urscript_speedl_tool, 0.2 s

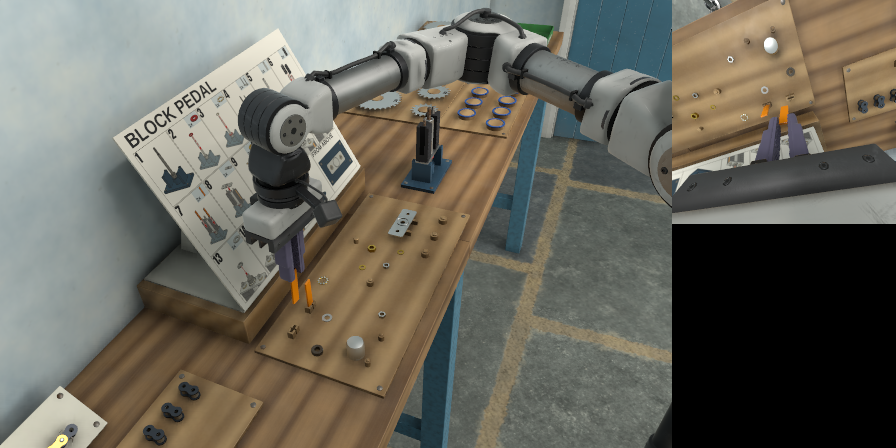R -97 523 584, -2 100 -2, -54 -3 -84, 12. Camera 643, -4 61 79, 100 7 0

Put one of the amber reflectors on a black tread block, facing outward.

speedl(in_tool([0.009, -0.171, -0.121, -0.18, -0.07, 0.68]), a=5)
rq_move(239)
